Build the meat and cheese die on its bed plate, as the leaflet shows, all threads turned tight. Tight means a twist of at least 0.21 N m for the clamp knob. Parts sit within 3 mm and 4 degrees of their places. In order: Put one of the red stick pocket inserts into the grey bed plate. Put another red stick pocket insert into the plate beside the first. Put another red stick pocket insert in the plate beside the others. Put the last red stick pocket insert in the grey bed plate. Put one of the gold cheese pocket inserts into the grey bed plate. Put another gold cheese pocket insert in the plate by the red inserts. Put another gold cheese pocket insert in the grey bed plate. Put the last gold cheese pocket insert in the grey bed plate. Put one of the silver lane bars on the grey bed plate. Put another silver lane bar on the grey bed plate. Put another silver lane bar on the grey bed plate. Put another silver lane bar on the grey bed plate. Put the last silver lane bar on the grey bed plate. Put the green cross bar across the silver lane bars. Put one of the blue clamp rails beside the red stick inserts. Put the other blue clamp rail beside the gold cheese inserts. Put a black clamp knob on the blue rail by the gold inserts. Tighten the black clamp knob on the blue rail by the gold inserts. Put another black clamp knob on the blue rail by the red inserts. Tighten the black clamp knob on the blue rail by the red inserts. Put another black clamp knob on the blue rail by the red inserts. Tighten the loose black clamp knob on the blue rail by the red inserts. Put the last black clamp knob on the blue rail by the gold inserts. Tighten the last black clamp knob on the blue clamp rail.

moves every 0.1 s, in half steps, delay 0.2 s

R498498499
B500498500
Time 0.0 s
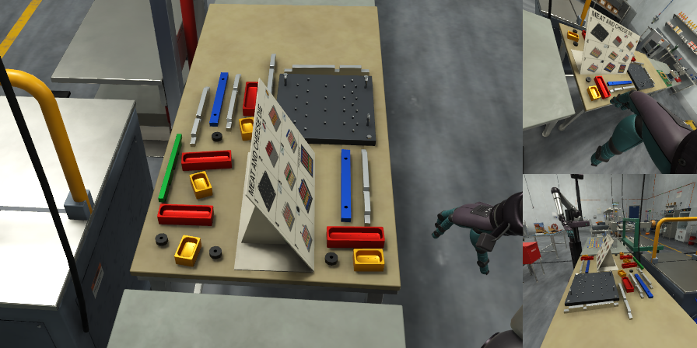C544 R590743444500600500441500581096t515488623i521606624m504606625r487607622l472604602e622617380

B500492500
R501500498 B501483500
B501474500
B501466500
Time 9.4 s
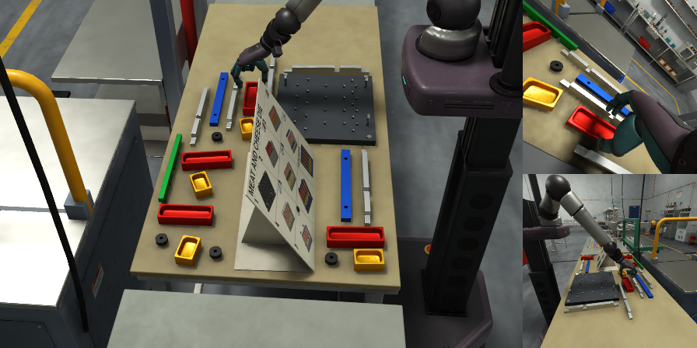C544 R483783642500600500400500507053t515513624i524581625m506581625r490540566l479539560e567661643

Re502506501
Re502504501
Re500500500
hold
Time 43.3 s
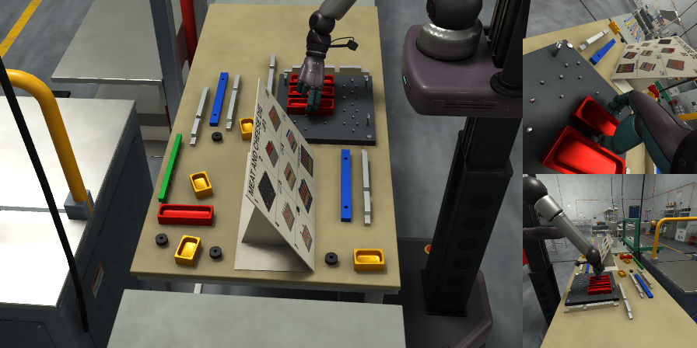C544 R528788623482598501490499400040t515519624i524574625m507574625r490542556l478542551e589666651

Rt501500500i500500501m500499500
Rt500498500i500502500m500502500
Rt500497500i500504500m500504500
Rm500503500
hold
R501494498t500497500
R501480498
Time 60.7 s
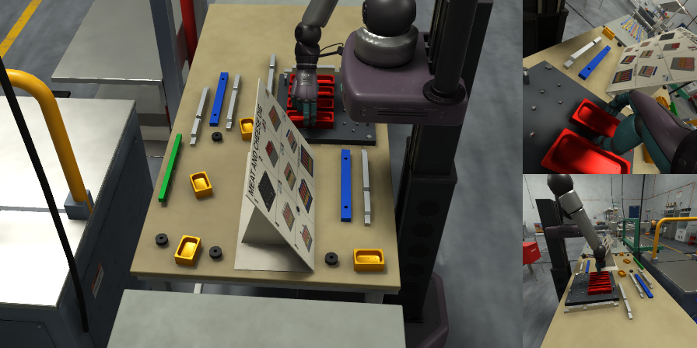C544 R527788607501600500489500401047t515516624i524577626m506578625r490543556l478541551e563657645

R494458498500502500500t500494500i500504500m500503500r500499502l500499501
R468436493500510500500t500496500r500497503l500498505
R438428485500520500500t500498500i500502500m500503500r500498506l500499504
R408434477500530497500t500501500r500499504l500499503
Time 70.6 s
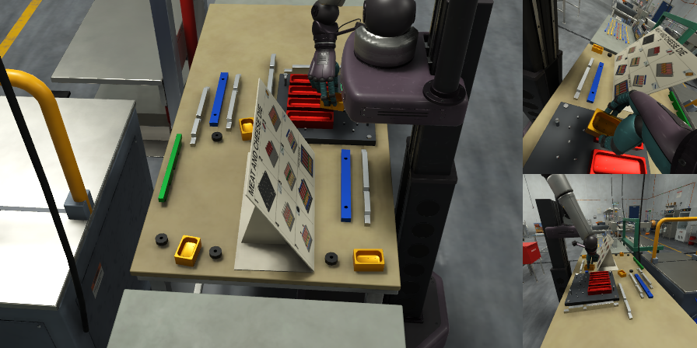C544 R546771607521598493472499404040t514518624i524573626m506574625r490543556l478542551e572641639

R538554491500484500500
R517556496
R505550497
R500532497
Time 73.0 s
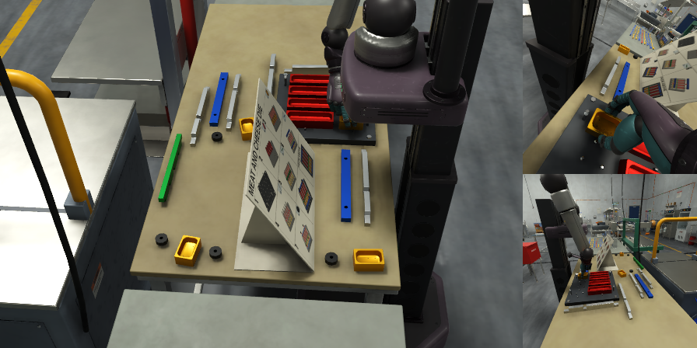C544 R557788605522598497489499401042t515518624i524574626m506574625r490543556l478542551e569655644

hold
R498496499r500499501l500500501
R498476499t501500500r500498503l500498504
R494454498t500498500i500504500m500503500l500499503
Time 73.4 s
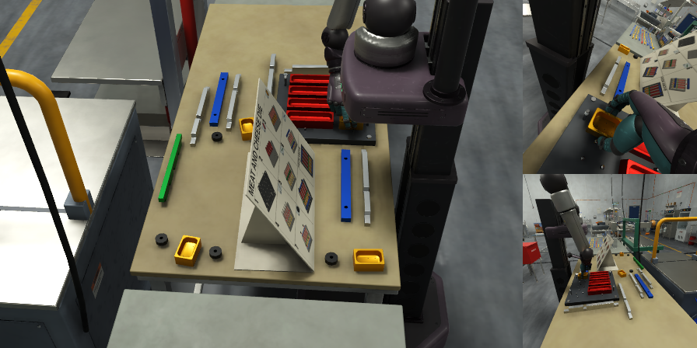C544 R557788605522598497489499401048t514515624i524577626m506577625r490543556l478542551e569655645

R471430496499498507500t500498500r500498506l501498505
R443420492495496514500m500503500r500499505l500500503
R411432489499490523500l500500503
R390454486502484525500r500501503l500500502
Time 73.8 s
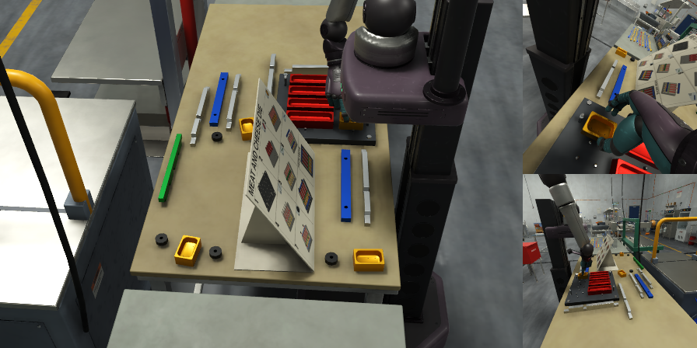C544 R554780605520598497489499401052t515513624i524581626m506580625r490540561l478540555e570649643

R376482487506476521500r500500502
R368500490505470515500r500500502
R364512494504466511500l500500501
R362514496502464507500
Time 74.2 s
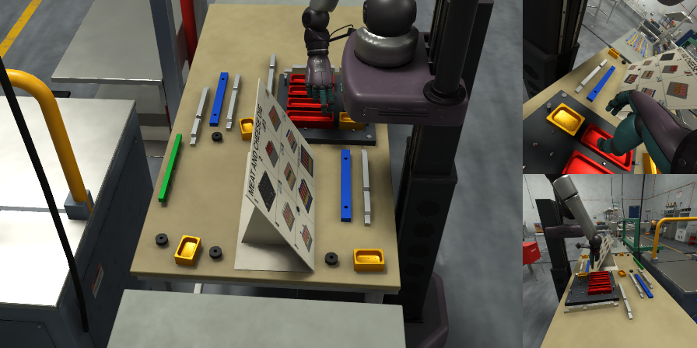C544 R535773603508600499500499400053t515513624i524581626m506581625r490541565l478540558e567643640

R362514496500462506500
R362512490499460504500l501499501
R367508476499460504500
R373506457499458504500
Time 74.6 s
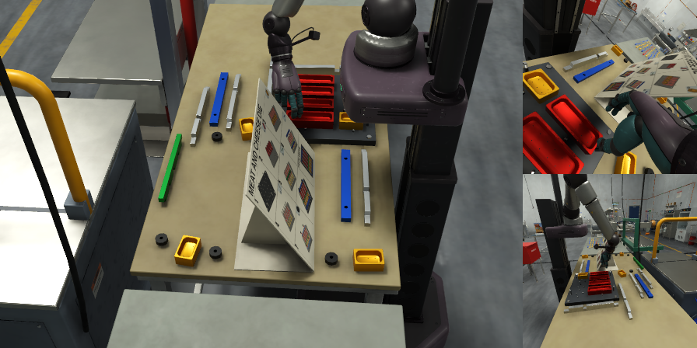C544 R511776603503600501521500402053t515513624i524581626m506581625r490540566l478540559e547649641

R384502435499458504500
R394498417498458506500
R406494401496458507500
R417492392496460507500
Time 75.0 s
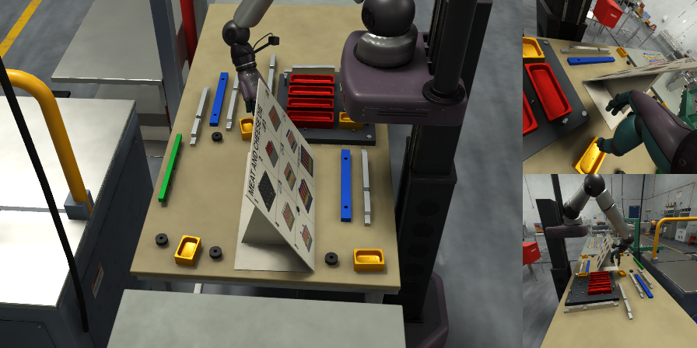C544 R489777595501600500545500411053t515513624i524581626m506581625r490540566l479539560e527656636

R427490383496460507500
R433490380496462507500
R441488376495464506500
R445488375493466505500
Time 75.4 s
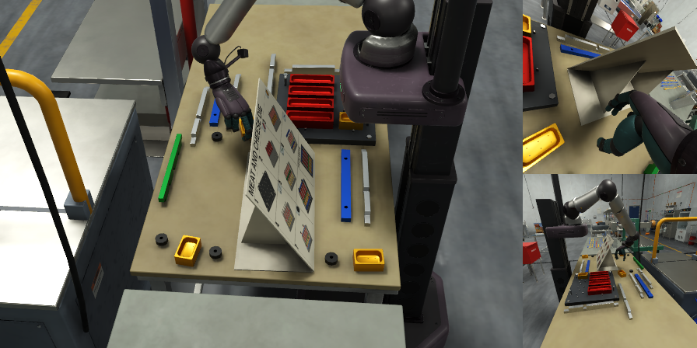C544 R475776577497600498565500424053t515513624i524581626m506581625r490540566l479539560e510659626

R452488373495466503500
R454488371493466505500
R458490369493468505500
R458490369493468505500
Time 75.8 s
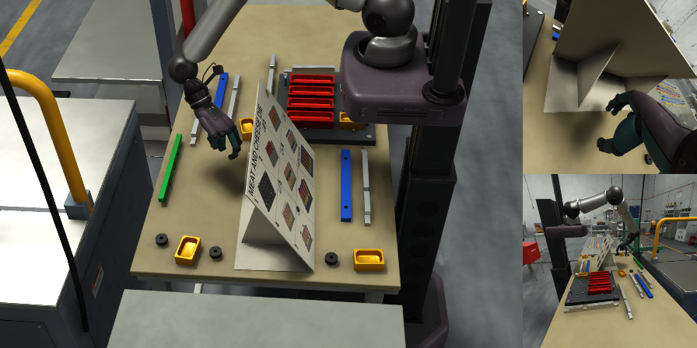C544 R465774555496600494579500439053t515513624i524581626m506581625r490540566l479539560e497663613

R458494369493470505500
R458498369493470505500
R459504371493472505500
R462512371492472503500
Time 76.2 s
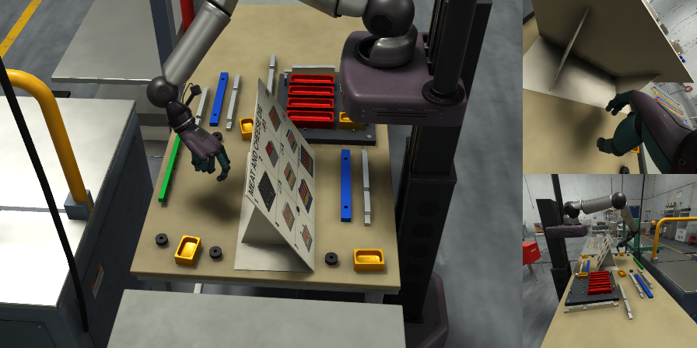C544 R457773533495599489589500455053t515513624i524581626m506581625r490540566l479539560e486667596

R464520372492474503500
R464532375492478503500
R469546384492484503500
R475556398492490503500
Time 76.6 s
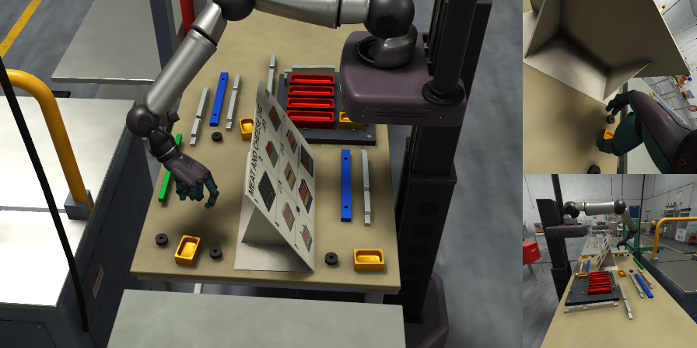C544 R450775510496599484595499470053t515513624i524581626m506581625r490540566l479539560e479675577

R485556426
R493546451
R499528477497500503500
hold
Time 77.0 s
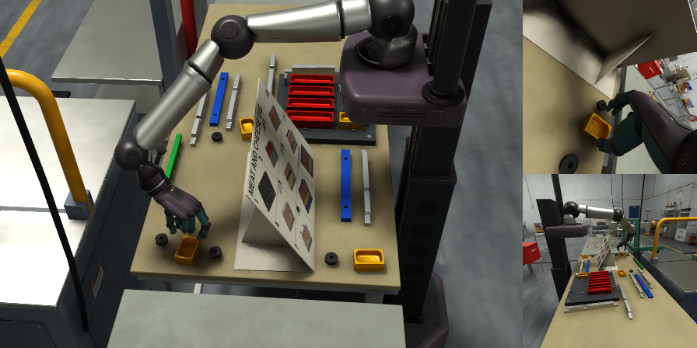C544 R446784493496598480597499476053t515513624i524581626m506581625r490540566l479539560e479688557

hold
hold
hold
hold
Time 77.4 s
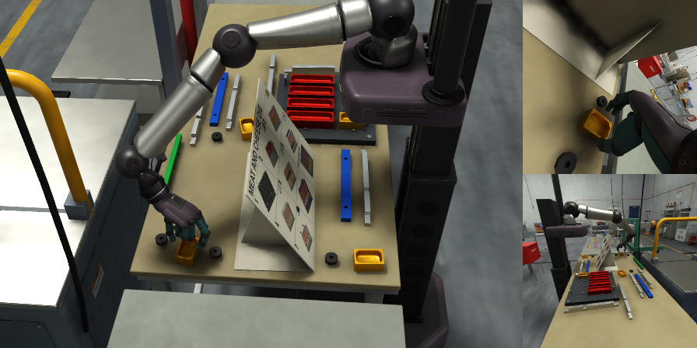C544 R445787491495598479597500476053t515513624i524581626m506581625r490540566l479539560e479692553

R503498503
R505496504
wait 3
R502514501
R502528501
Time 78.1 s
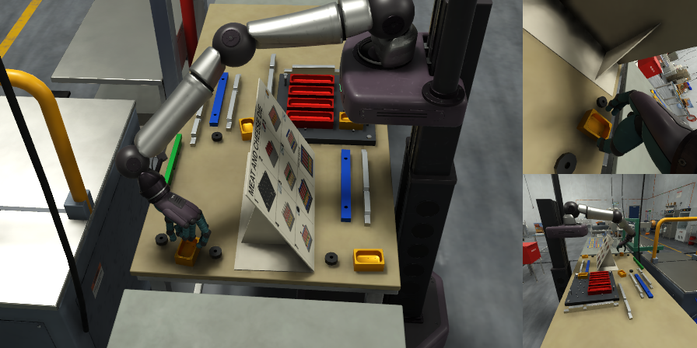C544 R446787491495598479597500476053t515513624i524581626m506581625r490540566l479539560e479691554

R503538503500502500500
R503536503
R503522503
hold
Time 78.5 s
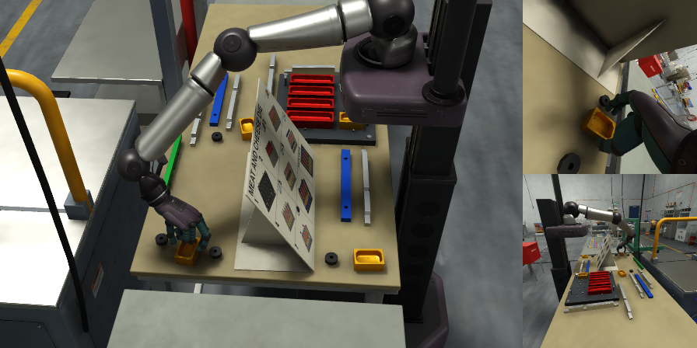C544 R445791491495598479597500476053t515513624i524581626m506581625r490540566l479539560e480694552

hold
Rt500505500i500495500m500495500
hold
Rt500505500i500495500m500495500
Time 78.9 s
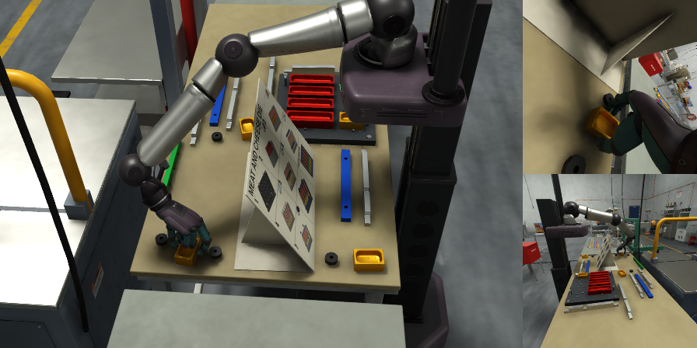C544 R445794492495598479597500475053t515513624i524581626m506581625r490540566l479539560e480697551

Rt500504500i500494500m500495500
Rt500499500i500494500m500498500
Rt501504499i499498499
Rt501517497i499494498m500494498r500500498l500501498
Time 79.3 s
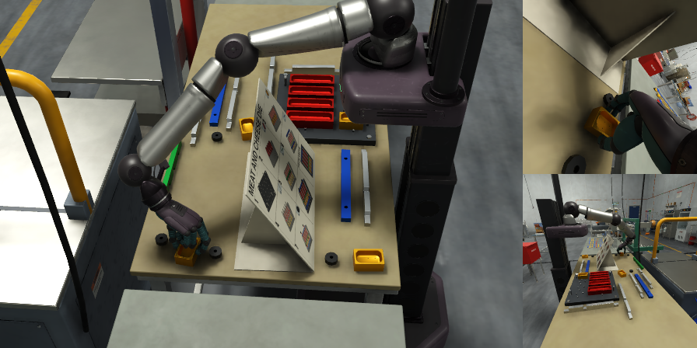C544 R445794492495598479597500475044t515517625i524576626m506576625r490540566l479539560e480697551

Rt503528493i498490497m500489496r500500497l500500497
R503494503t502529493i499487498m500487496l501500497
R503476503t502529493i499485498m499486496r500500497l501500498
R503452500t502528493i499485497r500500497l501501498
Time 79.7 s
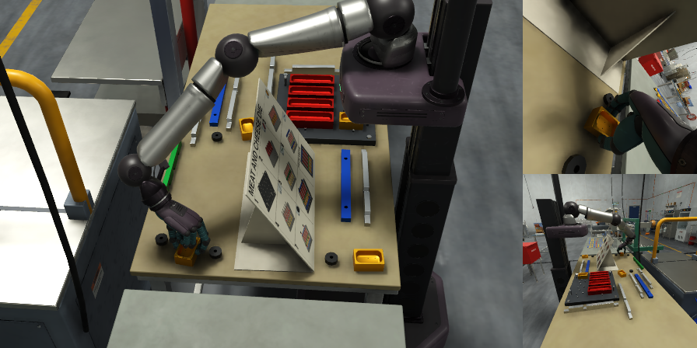C544 R445794492495598479597500475041t515519624i524574625m506575625r490540564l479539558e480697551

R511418491497500500500l500500498e488446535
R520394480494502500500r500500497l500500498e487428545
R528376474492502501500
R535372469492502501500r499501497l500501498
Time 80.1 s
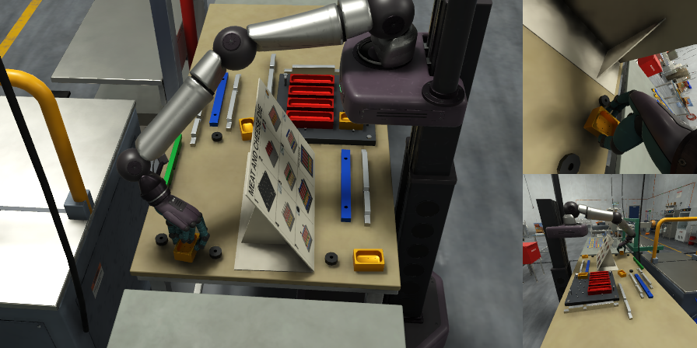C544 R446787491495598479597500475040t515519624i524574625m506574625r491540561l479540555e479692554

R539370468492502501500
R541370469492502501500
R541370472r500501498l500501498
R544370475494498500500
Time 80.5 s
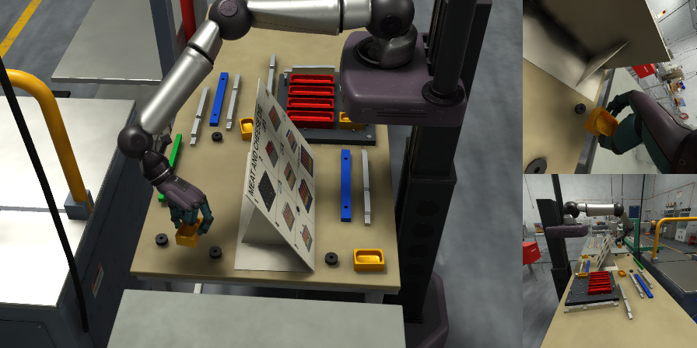C544 R451767486494597475597500474040t515519624i524574625m506574625r490541558l479540553e478676562

R545370479497494500500
R549370487498492499500r500502499
R554374499504486498500
R560380513510480498500
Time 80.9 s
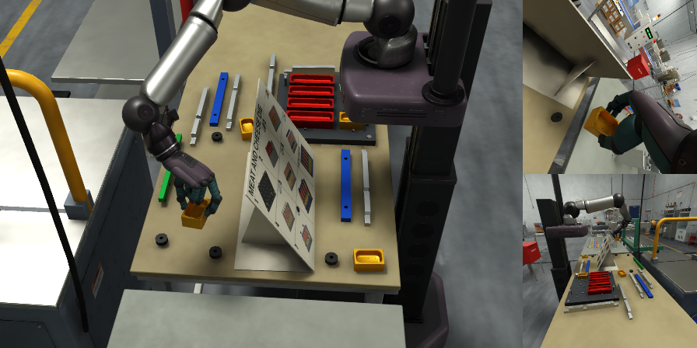C544 R457745481493596472597499474040t515519624i524574625m506574625r490542556l478541551e480661566

R575394526514472499500
R594412535513468501500e526432513
R612436540510466501500
R623456539507468501500
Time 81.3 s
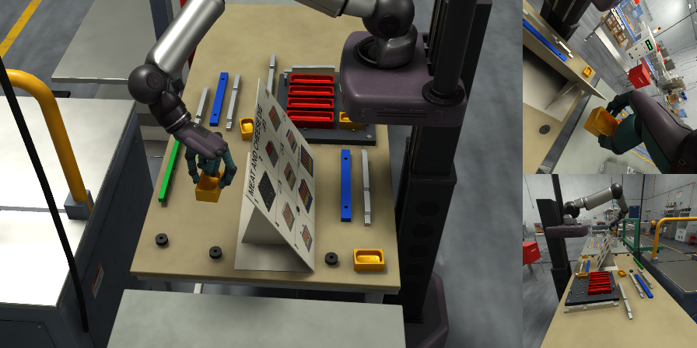C544 R467724482496597475599500485040t515519624i524574625m506574625r490543555l478541551e484647568

R628474536504470501500
R634486533502472501500
R635498531499474502500
R636502530497476500500
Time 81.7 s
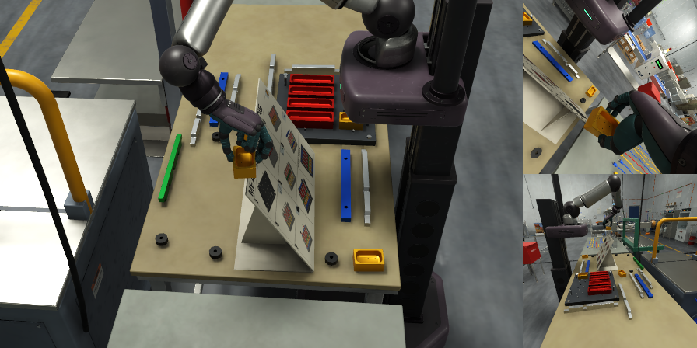C544 R487716488500598480600501504040t515519624i524574625m506574625r490543555l478541551e489636572

R635506531494480500500
R634510533493486499500
R627520537494496498500
R614528540495506496500
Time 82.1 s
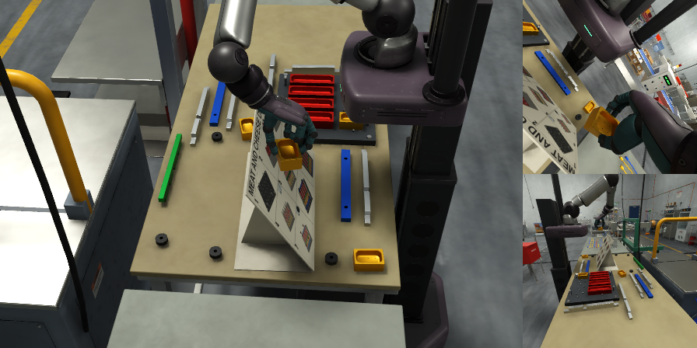C544 R510716493501598479598503518040t515519624i524574625m506574625r490543555l478541551e493630576

R589528535500512494500
R563520529504514495500
R535510518505510497500
R517504507
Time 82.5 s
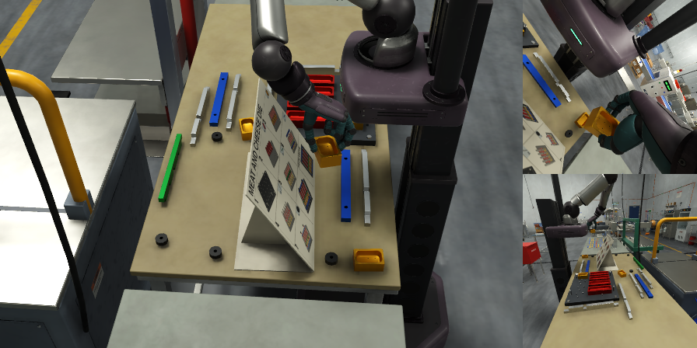C544 R529720499503597476598502518040t515519624i524574625m506574625r490543555l478541551e496628580

hold
Rt501528492
hold
hold
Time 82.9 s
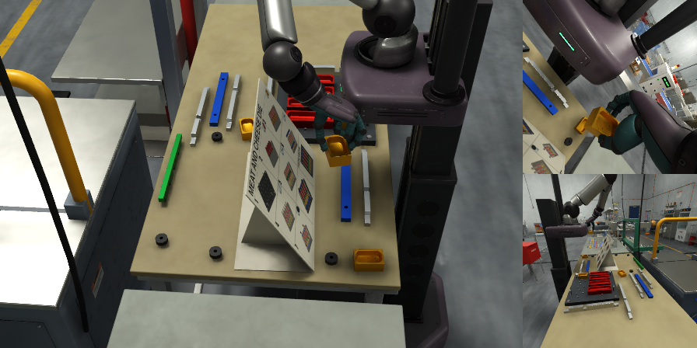C544 R534722501503598479599500513040t515519624i524574625m506574625r490543555l478541551e497627580

B496500500
B484499500
B467497500
B453496500
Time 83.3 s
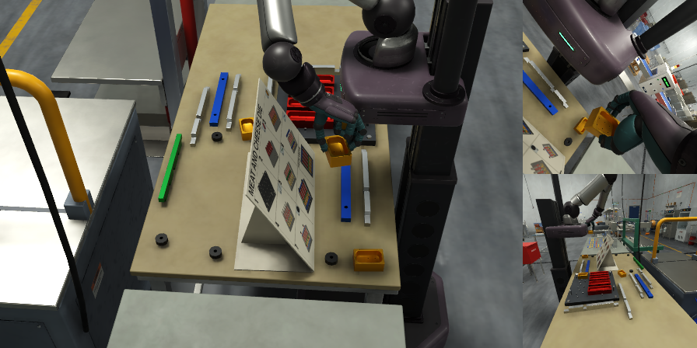C544 R534722500503598479599500513040t514519624i524574625m506574625r490543555l478541551e497627580

B447496501
B449497501
B458497500
B474498500
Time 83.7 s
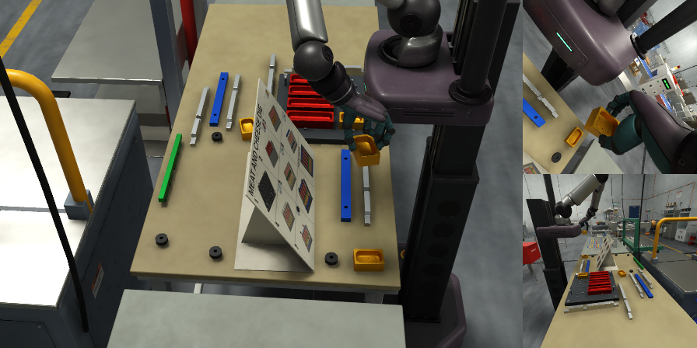C544 R552722500503598479599500514040t514519624i524574625m506574625r490543555l478541551e514627579

hold
hold
hold
hold
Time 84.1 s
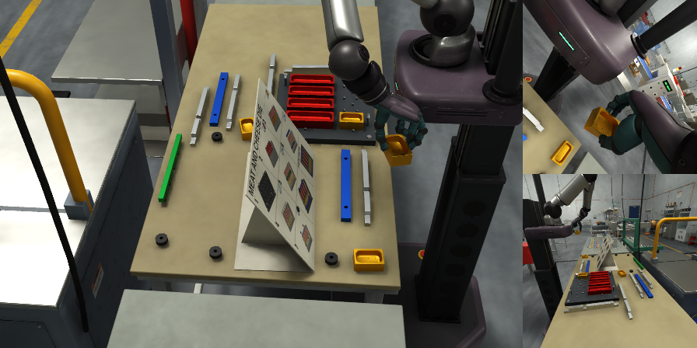C544 R565722500503598479599500514040t514519624i524574625m506574625r490543555l478541551e527627579

hold
hold
hold
Rt503528492m500486496
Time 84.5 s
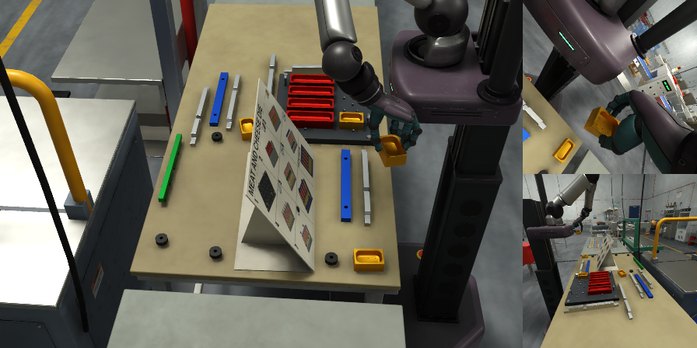C544 R563722500503598479599500514040t514519624i524574625m506574625r490543555l478541551e526627579

hold
hold
R499518502
R493544502
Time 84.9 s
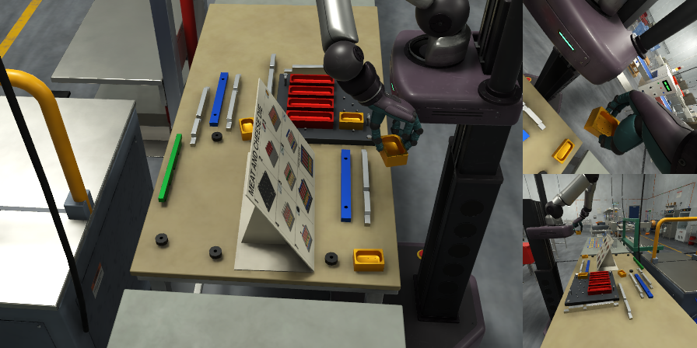C544 R563722500503598479599500514040t514519624i524574625m506574625r490543555l478541551e526627579

R483578504
R479600511500504500500
R479608532502510501500
R484604561502520501500
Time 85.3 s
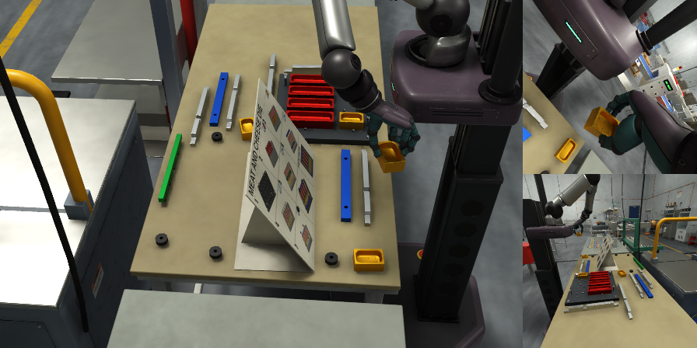C544 R562728500503598479599500514040t514519624i524574625m507574625r490543555l478541551e523631577

R492580591502530501500
R500556615500538500500
R504534629500542500500
R507524634500544500500t504528493
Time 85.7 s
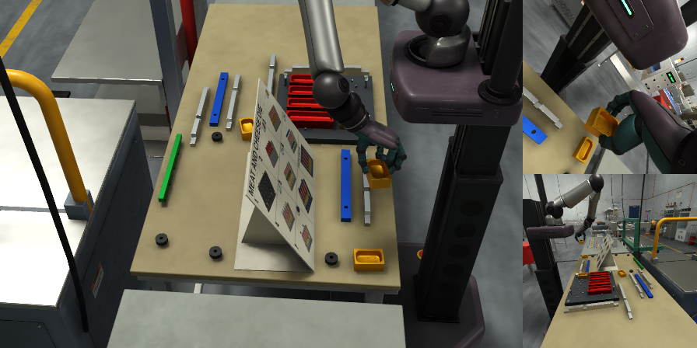C544 R558746508501598479600500504040t514519624i524574625m507574625r490543555l478541551e519639581

R507520634500546500500
R510520634500546500500
R510520634502546501500
R510520634502546501500
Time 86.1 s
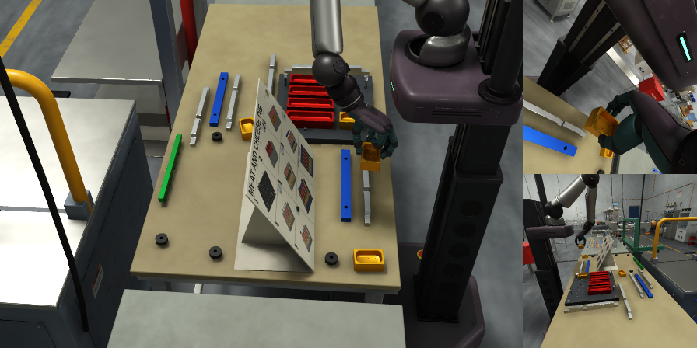C544 R558752530496598479598500478040t515519624i524574625m507574625r490543555l478541551e531637604

R508520633502546501500
R508520633501546498500
R508520633501546498500
R506520633501546498500
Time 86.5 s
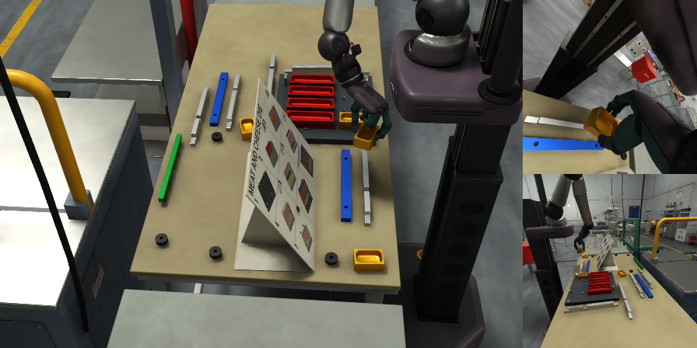C544 R559756553490598481588500452040t515519624i524574625m507574625r490543555l478541551e554635624

R508520633502546501500
R508520633502546501500
R507522631500546500500
R507522631501544498500
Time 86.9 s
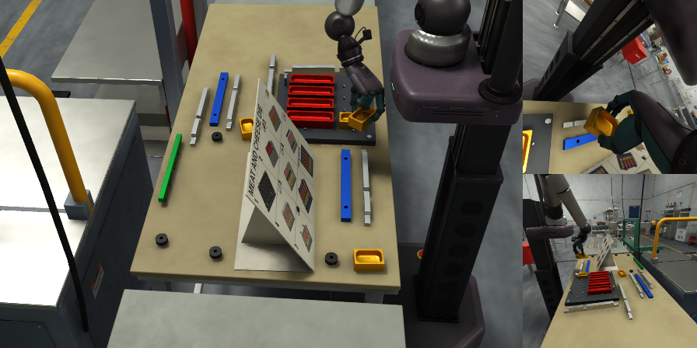C544 R560759576486598484572499430040t515519624i524574625m507574625r490543555l478541551e579635634

R505522630501544498500
R505520630503546500500
R504520632503546500500
R507520631502546501500
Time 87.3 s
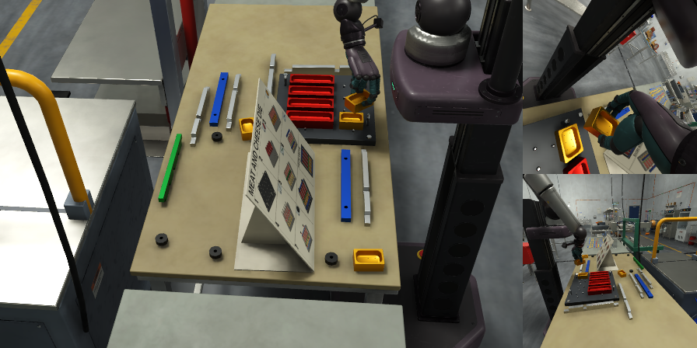C544 R561763599482598489551499414040t515519624i524574625m507574625r490543555l478541551e597638637

R505520630500546500500
R505520630500546500500
R505522630500546500500
R504524626501544498500
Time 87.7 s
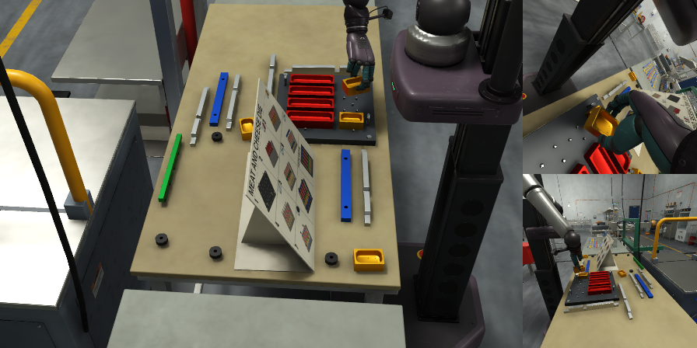C544 R561767621480598494526499403040t515519624i524574625m507574625r490543555l478541551e608643639

R504530607503538500500
R503538585503530500500
R502548555502520501500t502529492
R501556533500512500500
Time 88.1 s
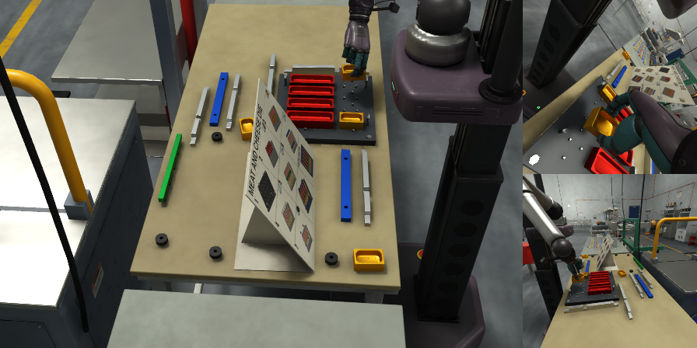C544 R562771643480598499500499400040t515519624i524574625m507574625r490543555l478541551e613651641

R501554514
R500548503
R500530500
R500514497
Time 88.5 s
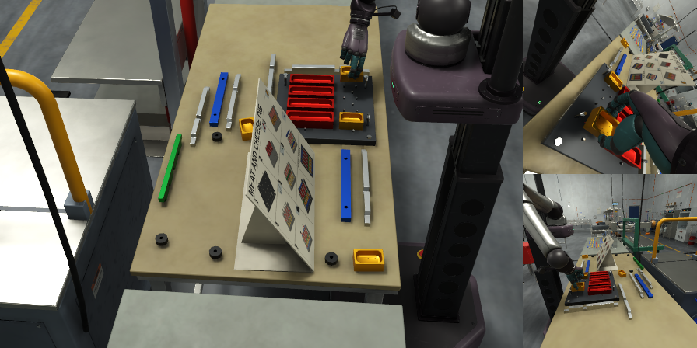C544 R562780651480598501490499400040t515519624i524574625m507574625r490543555l478541551e613660643

hold
hold
hold
hold
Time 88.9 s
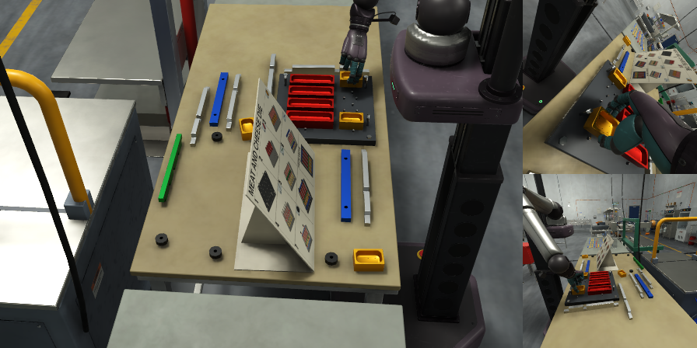C544 R562784651480598501490499400040t515519624i524574625m507574625r490543555l478541551e612664644

hold
hold
R498498496
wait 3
R500498497
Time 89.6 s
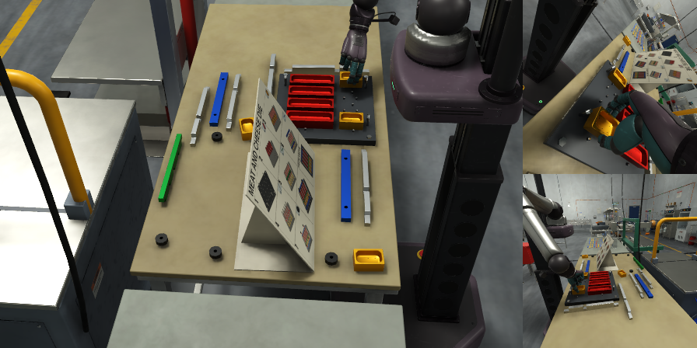C544 R562784651480598501490499400040t515519624i524574625m507574625r490543555l478541551e612664644

R498502496502500501500
R498506496503502503500
R498510496
R498510499
R500510497
R500510497
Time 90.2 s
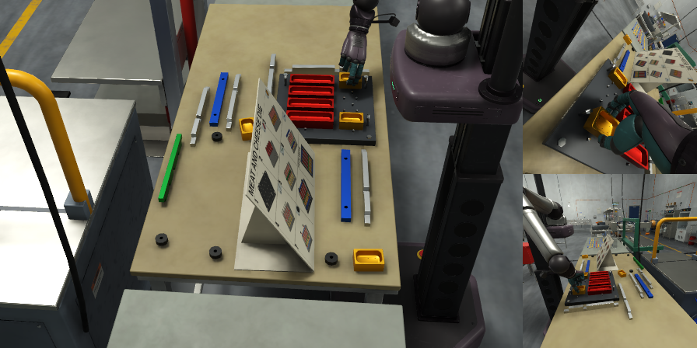C544 R562785651479598502490500401040t515519624i524574625m507574625r490543555l478541551e612664644

R500512497
R500510497
R500506497
hold
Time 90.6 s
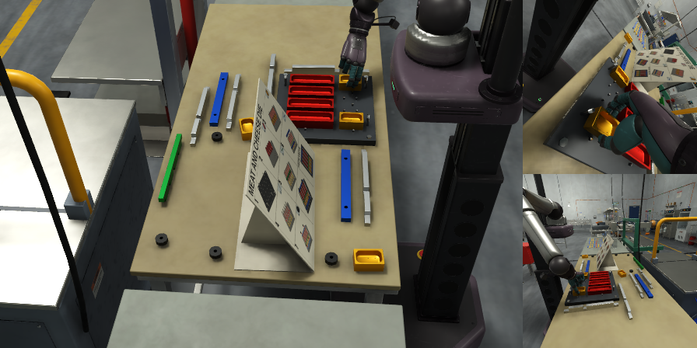C544 R562787651479598503489500401040t515519624i524574625m507574625r490543555l478541551e612666644

hold
R498502499t500516497i499492499m500493498
Rt500502500i500499500m500499500
Rt500498500i500502500m500502500
Rt500497500i500504500m500504500
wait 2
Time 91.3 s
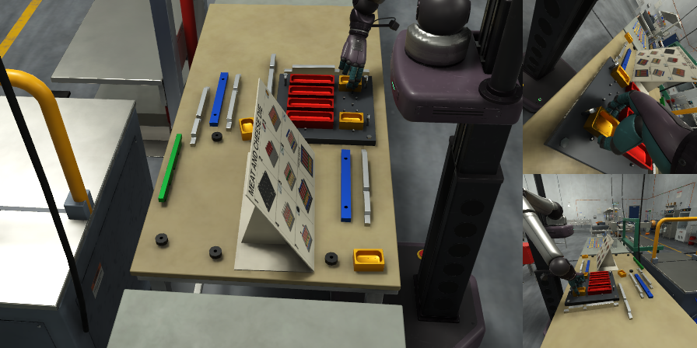C544 R562788651479598502489500401043t515517625i524575625m507575625r490543555l478541551e612666644

R500488497t500499500i499500500m499500500r500499502l500499501
R500468497t500501500m500499500r500496504l500498505
R488448489501506498500t500497500i500503500m500503500r500499505
R466436478501516496500t500498500r500499503
